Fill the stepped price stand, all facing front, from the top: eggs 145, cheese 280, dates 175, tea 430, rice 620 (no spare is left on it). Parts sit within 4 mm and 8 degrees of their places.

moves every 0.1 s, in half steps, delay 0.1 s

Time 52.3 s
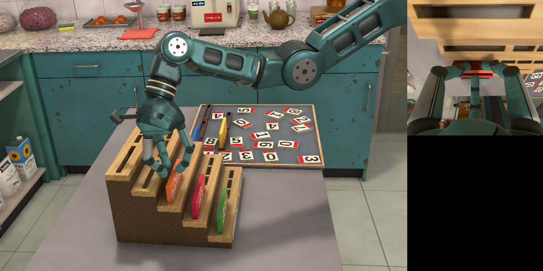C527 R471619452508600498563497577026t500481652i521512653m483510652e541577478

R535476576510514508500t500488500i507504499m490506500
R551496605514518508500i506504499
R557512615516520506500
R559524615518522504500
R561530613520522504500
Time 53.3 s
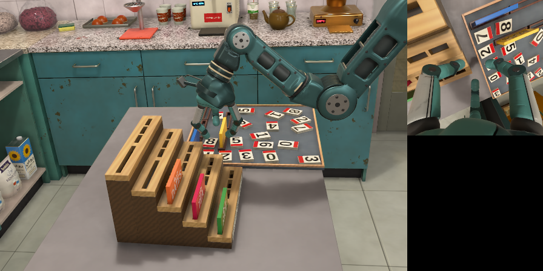C527 R498628507500597524586488550046t500469652i527516652m473516652e567605495

R517588562518510500500
R510580536514506498500
R504560512508502498500
R500536498504498500500
R500514496
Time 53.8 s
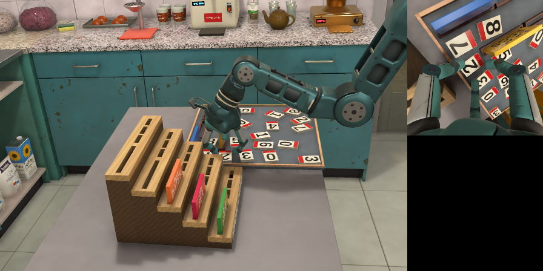C527 R502647520502593535589482542046t500469652i527516652m473516652e578610496

hold
hold
R500500500
R500506500
R500514500
R500518500
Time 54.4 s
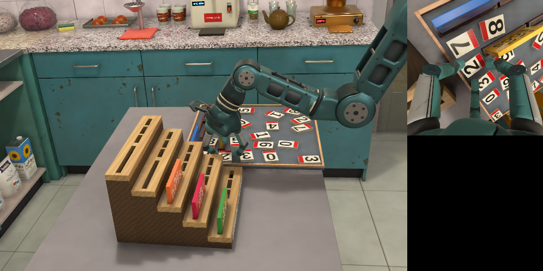C527 R502649519502593536589482542046t500469652i527516652m473516652e579611496

R500518500
R500514500
R500508500
hold
hold
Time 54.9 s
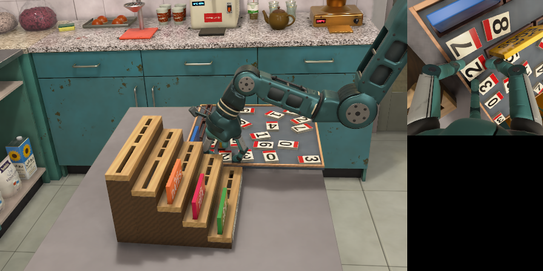C527 R502652519501593536589483542046t500469652i527516652m473516652e580611496

R500506500t500504500i496498500m503498500
R502508500
R502508500t500504500i496498500
Rt500501500i499500500m501500500
Rt500503499i496498498m504498499
R502506500
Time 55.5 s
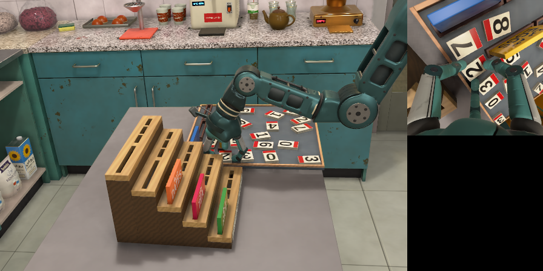C527 R501652519501593536589483542040t500472652i523514652m475515652e580611496

R502500500t500504499i496498499m505497499
R502492500
R500484502
R500478500t500503499i501500500m504498499
R500480500
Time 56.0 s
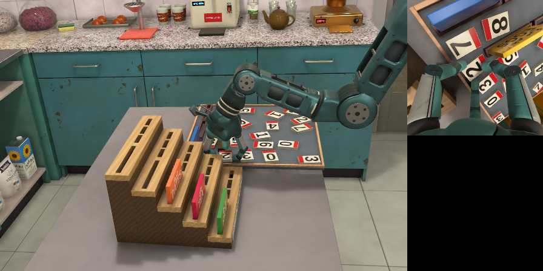C527 R502651519502593536589482542036t500472652i519511651m475514652e579611496

R500484500
hold
hold
R500500500
hold
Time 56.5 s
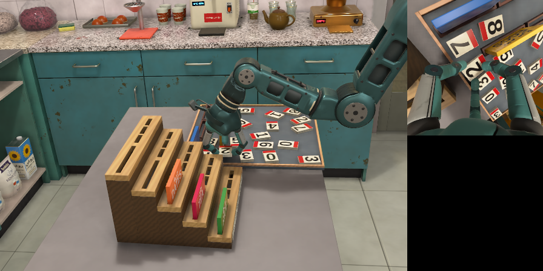C527 R502647519502593536589482542037t500472652i520512651m475514652e579611496

R500496500
R496482500500504498500
R488464500498506498500
R478444508498508500500
R470432524500510498500
R463444560502508498500
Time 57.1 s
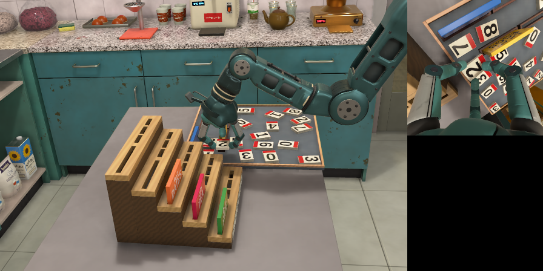C527 R499640520504594535590482539037t500472652i520512651m475514652e573608497

R461468591504506498500
R463490612504506500500
R464508618506504502500
R467532610506500502500
R471554592506500502500
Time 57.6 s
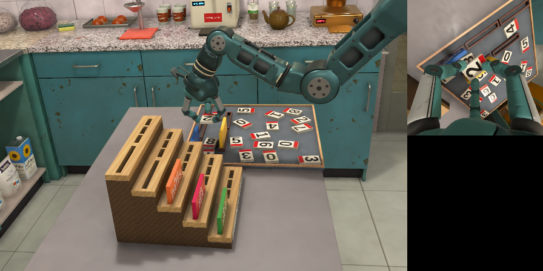C527 R489633544507592537593480532037t500472652i520512651m475514652e560598508

R481564560504498502500
R492562528
R496546508502498502500i499499500m505497498
R500528500
R500518498m504498498
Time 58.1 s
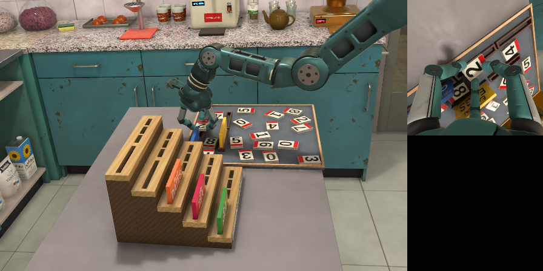C527 R485647559506591540592479532036t500472652i520512651m475514652e558593515

R500514500m504498499
R500512500
R500514500
hold
hold
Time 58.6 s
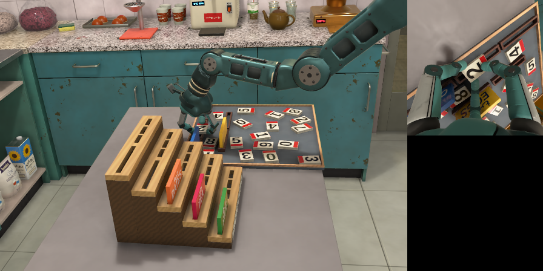C527 R485651559506591540592480533036t500473652i519511651m475514652e558594515

hold
hold
R500494500e500492500
R500480500e500478500
R500462500e500466500
R502450498e500460498
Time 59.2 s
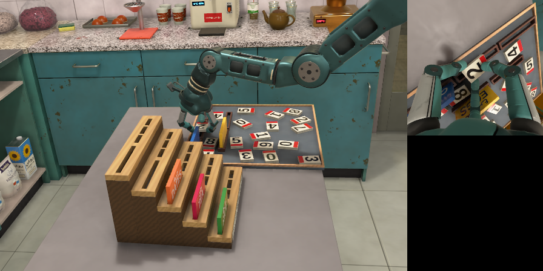C527 R484648559506591540592480533036t500473652i519511651m475515652e558592515

R502448498e500458500
R500456500e500458500
R498460500e500458500
R500460500e500458500
R500458500e500458500
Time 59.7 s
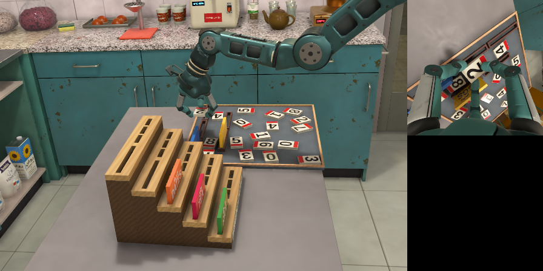C527 R485635559506591540592480533036t500473652i519511651m475515652e558580515

R500458500e500458500
R500464500e500458500
R500478500e500464500
hold
hold
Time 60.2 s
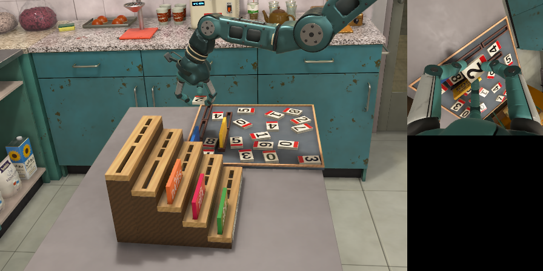C527 R485626559506591540592480532036t500473652i519511651m475515652e558569515

hold
hold
hold
R510502486498500500500
R522510466494500500500
R539520438488500502500
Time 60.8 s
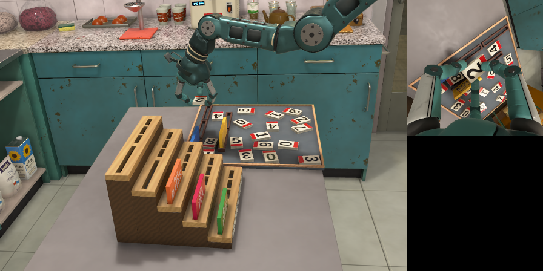C527 R485627558506592540592480533036t500473652i519511651m475515652e559570514

R553526415484500502500t500502500i501500500m505498498
R565528401482500502500
R569528397480500504500
R569528399480498504500
R569528399480498502500
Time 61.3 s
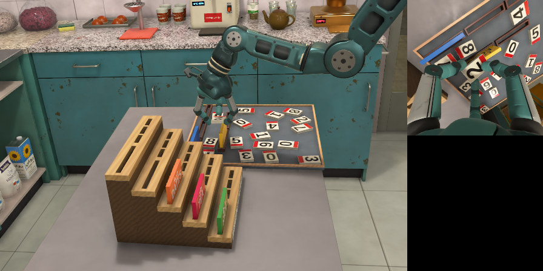C527 R500634534503597526593488535037t500472653i520511651m476514652e576584504

R569530399478500502500
R567530401478500504500t500504499i499500500m505498499
R567532403480500504500
R565536413482500502500m504499499
R551540445486502500500
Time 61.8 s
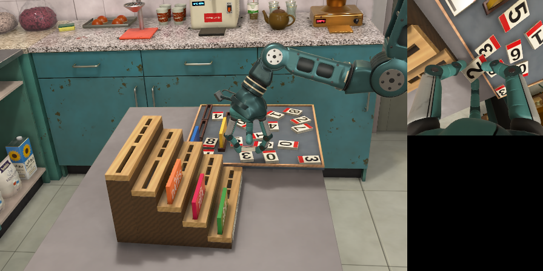C527 R519642506499600507593498538036t500472653i519511651m475514652e599592494

R532542478492502498500
R514534500
R506522508
R500506510
R502494510
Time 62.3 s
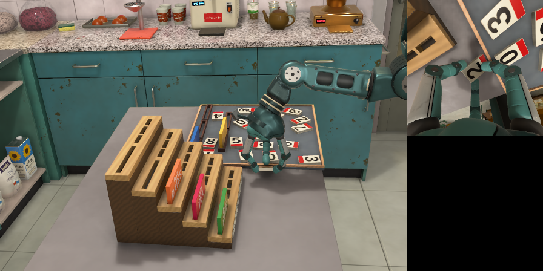C527 R527651499500600500593500537036t500472653i519511651m475514652e608593491

R502484512
R502480514
R502480518
R502482522
R504486522
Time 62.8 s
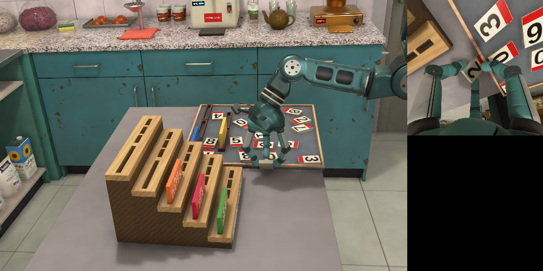C527 R528648503500600500593500537036t500472653i519511651m475514652e608593492

R504490522
R504494524
R504498526
R504500524
R502498520
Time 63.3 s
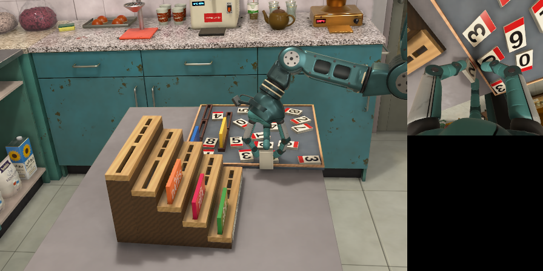C527 R529645509500600500593500537036t500472653i519511651m475514652e607593493

R502486512
R500472504502498500500
R498458498506490502500
R494454492510478502500
R490464486522454504500
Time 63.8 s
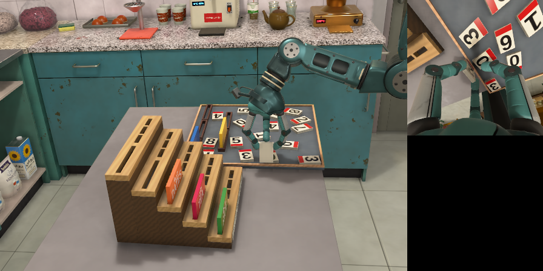C527 R529640512499600502592500540036t500472653i519511651m475514652e606593493

R488480482534430504500
R488492478538418504500
R488498478538416504500
R490500478538414504500
R488500478538414504500
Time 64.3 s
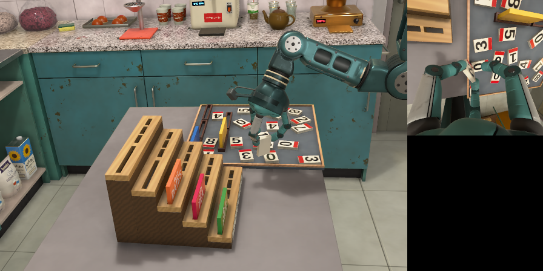C527 R525634508485595527551484584036t500472653i519511651m475514652e605593492

R488500480536414504500
R488500480536414502500
R488500478536414502500
R488500478534414500500
R488498480534414500500
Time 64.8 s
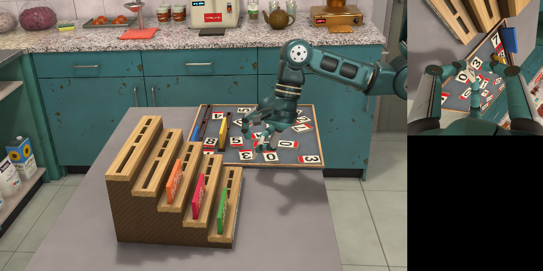C527 R521634502454582534477452585036t500472653i519511651m475514652e608593491

R486498480534414498500
R486498480532412496500
R486496478532412496500
R486496478532412494500
R486496478532412492500
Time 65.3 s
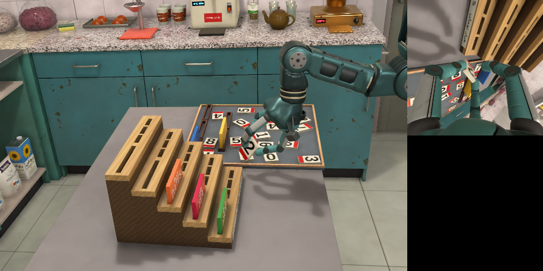C527 R518633496435575512428434523036t500472653i519511651m475514652e607593491

R484494478530412490500
R484492478530412488500
R484492478530412488500
R484492478530412486500
R482492478530414484500
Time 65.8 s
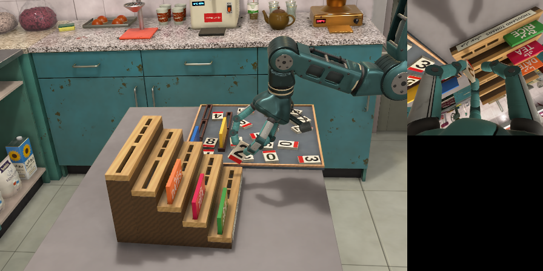C527 R514632489445582482437446444036t500472653i519511651m475514652e598592490

R482492478530414482500
R480494480530414480500
R478498480532414480500
R478506480530416480500
R480514482528426482500
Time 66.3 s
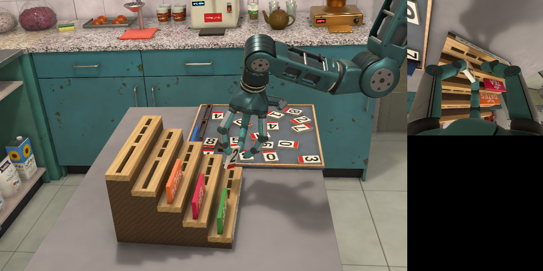C527 R509630483480595477498476403036t500472653i519511651m475514652e584588487

R488526488518450488500
R496534496508476494500
R500522500502492498500
R502506500
hold
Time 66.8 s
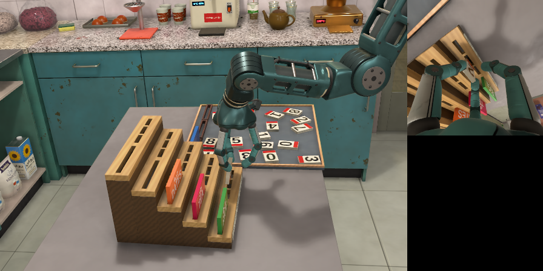C527 R507637481498599487535488407036t500472653i519511651m475514652e578586484

R500500500
hold
hold
R502502502
R504506502502498500500
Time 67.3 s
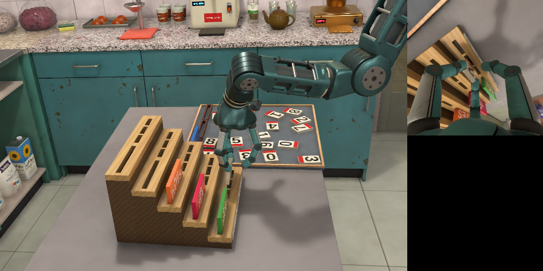C527 R507637481498599486535488407036t500472653i519511651m475514652e578586484

R504508502
R502508502
R500508502
R500506504
R500504504
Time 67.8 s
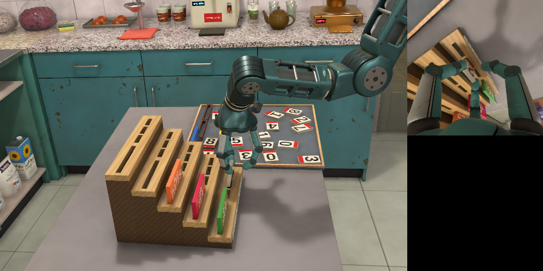C527 R507639481498599487536489407036t500472653i519511651m475514652e579586484

R500502504
R498504502502500500500
R496506498508500498500
R496508494512500498500
R496508494514500498500
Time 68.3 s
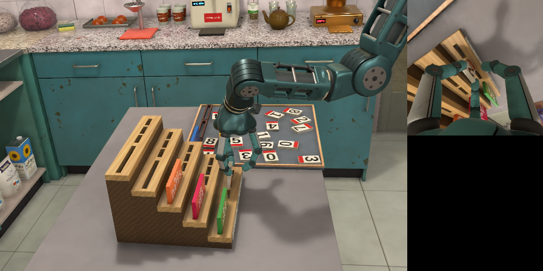C527 R507640482499600491536492407036t500472653i519511651m475514652e579586484

R496508492514500498500
R496508492512500498500
R498506496508500498500
R500502498
hold
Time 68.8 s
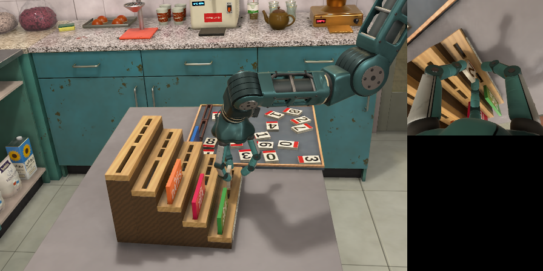C527 R506642480501600501536501407036t500472653i519511651m475514652e576584480

hold
Rt500503498i501500500m503498499
Rt500502499m501499500
Rt500500501m499500500
Rt500499501
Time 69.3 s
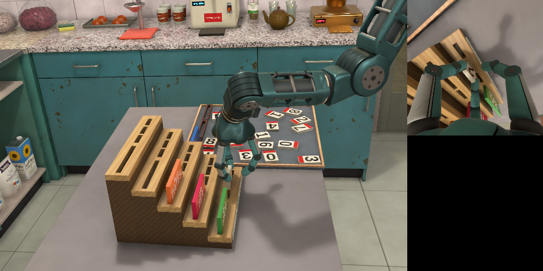C527 R506642480501600501536501407037t500472652i520511651m475515652e576584480

Rt500498500i501501500m499501500
Rt500497499i502501500m498501500
Ri503502500m498501500
Rt500498500i503502500
Ri504503501
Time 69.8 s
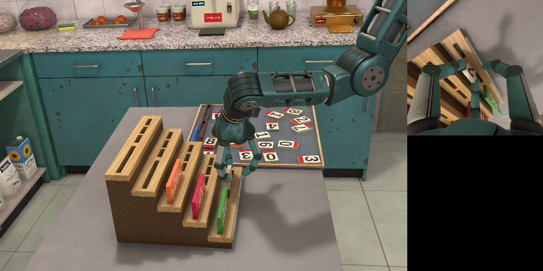C527 R506642480501600501536501407043t500469652i522513651m472516652e576584480

R500492500i504502501m501500500
R500478500i504502501
R502466504500498500500
R504460508498494500500t500501500
R522472530496480500500
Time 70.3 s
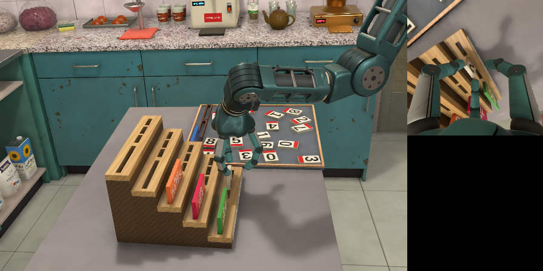C527 R506637481500600501537500407047t500468653i527515652m473516652e576584481

R547492561492458498500
R571514583488444500500
R583528593488436502500
R585538591492438506500
R581548581496444508500
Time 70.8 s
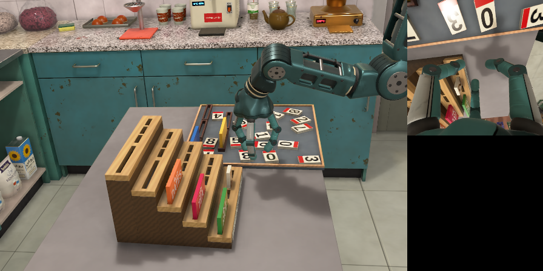C527 R522639499502600492574493433046t500469653i527516652m473516652e596592490

R559550555500460506500
R530546526502480502500
R510532508
hold
hold
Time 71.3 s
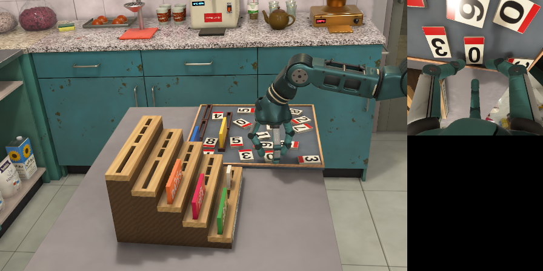C527 R533649509500600491588496453046t500469653i527516652m473516652e613593490

hold
R500502500
R498510500
R496518498
R496518500
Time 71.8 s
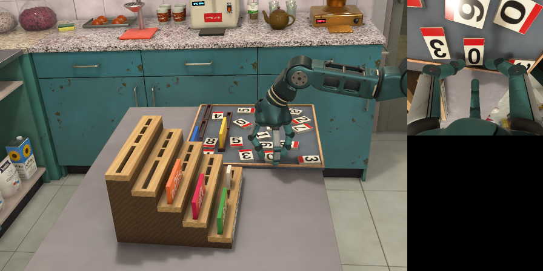C527 R533651510500600492588496453046t500469653i527516652m473516652e612593490

R500516500
R500510500
R502506500t500503500i498499500m502499500
R502506500t500505500i497498500m504498500
R502508498m504498500
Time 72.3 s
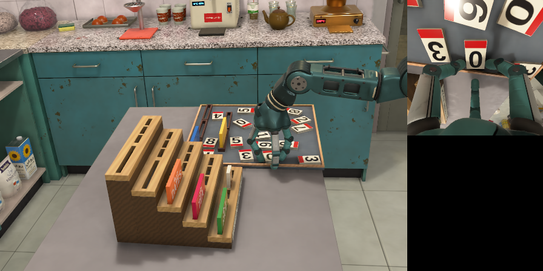C527 R532653510500600492588497453044t500470653i527515652m474515652e612593491

Rt500505500i499500500m504498500
R504508498t500502499i498499499m502499499
Rt500504498i495497498m504498498
R504506498
R504498498t500505499i495497499
R504492498
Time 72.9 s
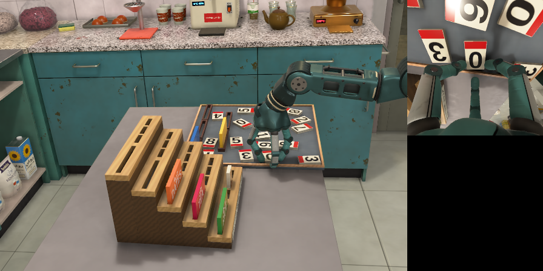C527 R532653510500600492588497453037t500472652i525515651m479512651e612593491

R502484498
R500480500
R500480500
R500486500
R500492500
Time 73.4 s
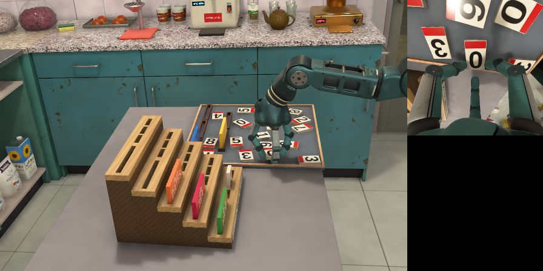C527 R533649509500600492588496453036t500473652i526515652m480511651e612593491

hold
hold
hold
R516492510500508500500
R536484526502518502500
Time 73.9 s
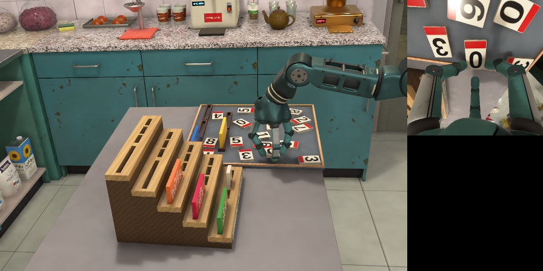C527 R533648510500600492588496452036t500473652i526515652m480511651e612593491

R563484549504534502500
R589486569504550500500
R601488579504558498500
R603496581506560498500
R593512573506554496500t500503499i494498498
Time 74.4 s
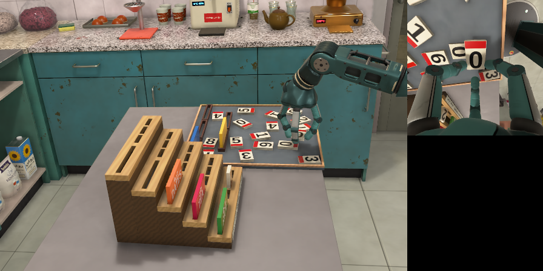C527 R554644526497600495561498421036t500473652i526515652m480511650e624592485

R575524559504544494500i494498498
R544532535502528496500i494498498
R516532514i494498498
R504524504i494498499
R500516500i494498499
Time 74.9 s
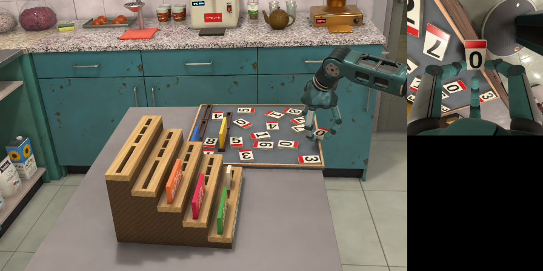C527 R568651537498600497537498407036t500473652i525515652m480511650e626591479

R500512500i494498499
R500512500i494499498
Ri494499498
R500502500i494499498
R500488498i494499499
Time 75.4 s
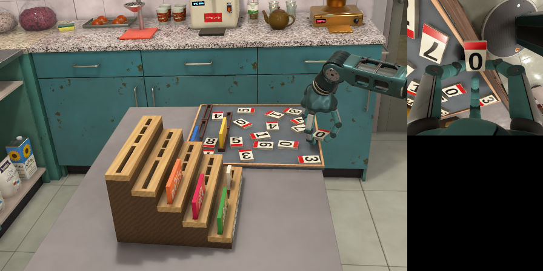C527 R568653537498600498537499407036t500473652i525514652m480511650e626591479

R496474494500498500500i494499499
R478464472496490504500i494499499
R461464443490482508500i494499498
R443474417482474510500i494499498
R431486399476466510500i494499498
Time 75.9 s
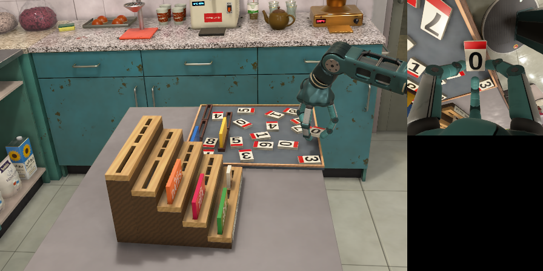C527 R562646528495600493546496411036t500473653i525514652m480511650e628591480

R425494393474464510500i494499498
R425498391474464510500i494499499
R427502393476466510500i494499499
R431506399478468510500i494499499
R451518431482476506500i494499498
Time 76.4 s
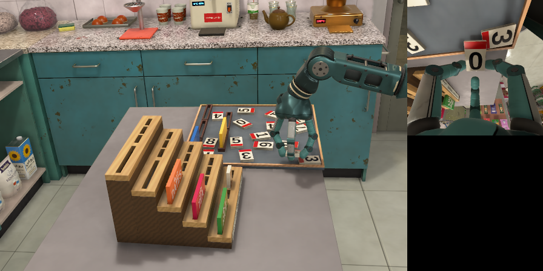C527 R542645498493595469573484434036t500473653i525515652m480511650e624592487

R470528466490486502500i494499498
R486528492i494499498
R496522506i494499498
R500508510502500502500i494499498
R500494508508500500500i494499498
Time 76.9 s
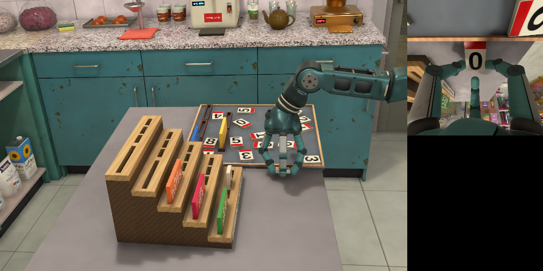C527 R537651492495593463579481442036t500473653i525514652m480511650e618593489

R502486508516500498500i494499498
R502482510522500496500i494499498
R502482514526500496500i494499499
R502486518528500496500i494499499
R504492520526500496500i494499498
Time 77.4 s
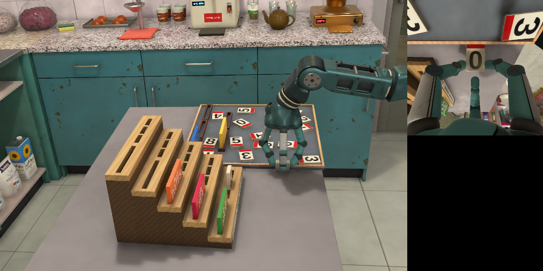C527 R537647496497598481579491439036t500473653i525514652m480511650e618593490

R504496520524500496500i494499498
R502500518520500496500i494499498
R502504514516500496500t500503499i495499499
R502504508t500501500i498500500
R500502504502500500500t500499500i501500500
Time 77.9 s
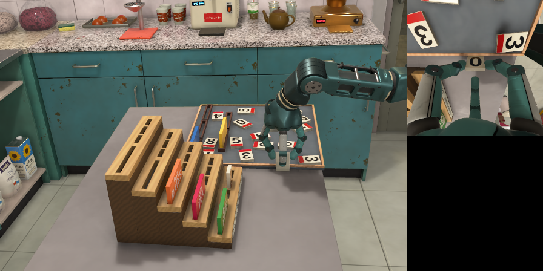C527 R538647501500600500579500438036t500473653i525514652m480511650e618593490

Rt500498500i501501500m499501500
Rt500498500i502501500m498501500
Rt500498500i502501500m497502500
Rt500497500i503502500m496502500
Rt500497500i502501500m495503501
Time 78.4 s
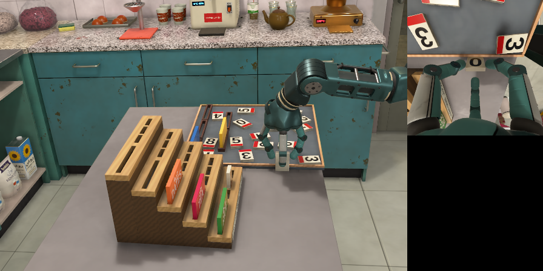C527 R538647501500600500579500438042t500470653i528516652m478513650e618593490

Ri501500500m495503502
hold
Rm497502501
hold
hold
